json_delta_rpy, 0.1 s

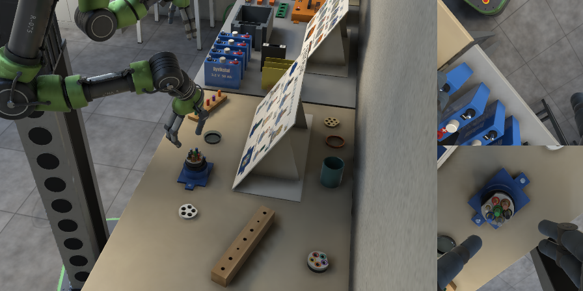R 283 -148 992, -7 0 -100, -80 -60 5, 60, tips 0 -39 146, 12 38 147, -12 38 146. L 272 420 1042, 0 0 -100, -51 86 0, 126, tips 0 75 145, 12 -74 147, -12 -74 147. Base. Camera 303 -1180 1802, 5 77 -64, 100 -7 0

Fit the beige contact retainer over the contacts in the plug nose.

{"right": {"grip": 0.48}, "base": {"forward": 1.0, "left": -0.1, "turn_left": 0.6}}
